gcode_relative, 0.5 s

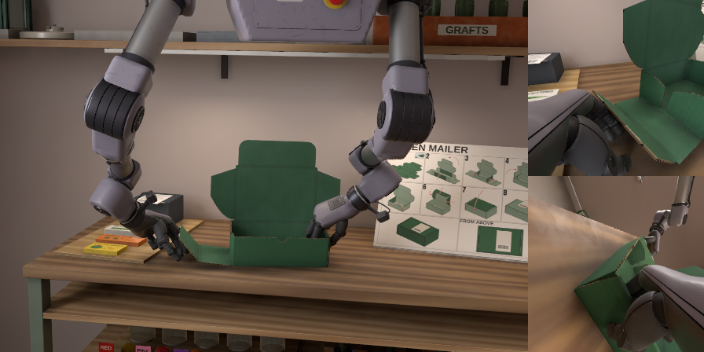R 177 -109 34, 42 9 -90, -8 99 7, 5, tips 13 38 122, 21 58 124, 5 58 123, -12 41 57, -27 39 53. L 191 239 23, -17 -55 -82, -94 33 -3, 27, tips 15 -26 124, 22 -67 125, 5 -68 125, -11 -40 66, -27 -37 59. Base. Camera -1402 272 495, 97 -14 -18, -14 -99 2

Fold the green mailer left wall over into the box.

T1 G91 G1 X0.0 Y0.0 Z0.0 A0.0 B0.0 C0.0 S0.0
T1 M100 (thumb) 0.0 1.1 -0.9
T1 M100 (index) 0.0 -1.0 0.0
T1 M100 (ring) 0.0 -1.0 0.1
T2 G91 G1 X-7.0 Y-37.0 Z46.6 A-1.5 B-13.1 C-10.8 S37.5
T2 M100 (thumb) -0.2 4.2 0.0
T2 M100 (index) 1.4 -7.1 -0.2
T2 M100 (middle) 0.0 -3.8 -0.6
